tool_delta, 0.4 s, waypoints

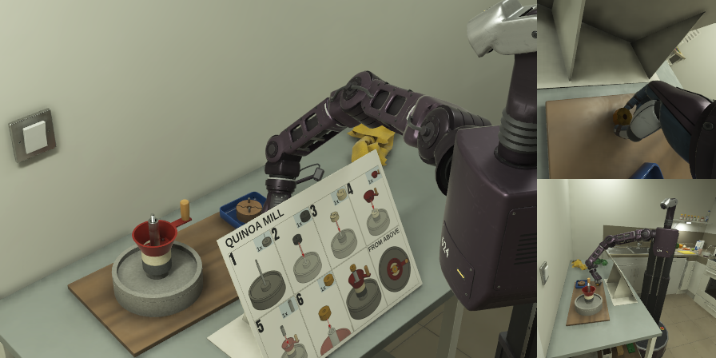R 35 1144 1417, 0 100 1, -15 1 -99, 15, tips 12 19 104, 13 57 105, 5 36 58, -8 34 52, -17 33 47. Base. Camera 1175, 0 57 82, 100 -1 0

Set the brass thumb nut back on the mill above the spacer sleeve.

R478514417500500514486t503520494i503481494m500500497r500500497l500500497 B500500500
